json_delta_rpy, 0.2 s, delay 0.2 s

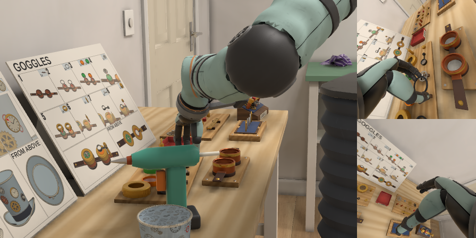R 405 2 407, 0 0 -100, 100 0 0, 81, tips 13 -10 103, 18 89 104, 3 90 105. L 376 239 63, 1 0 -100, -85 52 -1, 35, tips 12 -14 105, 20 -61 105, 5 -62 105. Camera -214 1082 374, 57 -79 -22, -81 -58 -3

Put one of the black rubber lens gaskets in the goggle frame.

{"right": {"position": {"x": -0.1, "y": -0.4, "z": 0.0}}, "left": {"position": {"x": -15.7, "y": -24.9, "z": 0.7}, "grip": 0.25}}
